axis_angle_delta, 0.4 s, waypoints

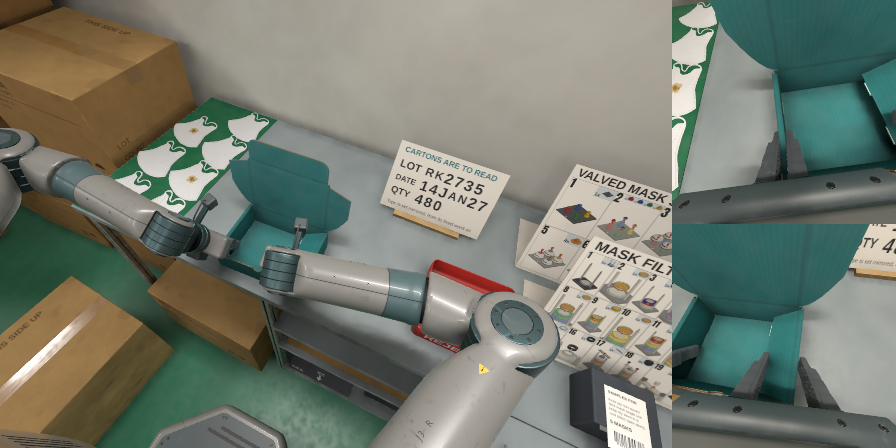R 587 -46 53, 51 14 -85, 8 -99 -11, 53. L 576 160 25, 52 2 -85, 5 -100 0, 9. Base. Camera 245 -236 750, 57 19 -80, 41 -91 7

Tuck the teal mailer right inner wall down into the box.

right position: 0.0 -1.1 -2.3; rotation: -0.96 -0.11 -0.27 13.5; gripper: 4.3
left position: 0.0 0.0 -0.4; rotation: -0.18 -0.92 -0.34 0.5; gripper: 0.0
base: 0.0 0.0 0.0
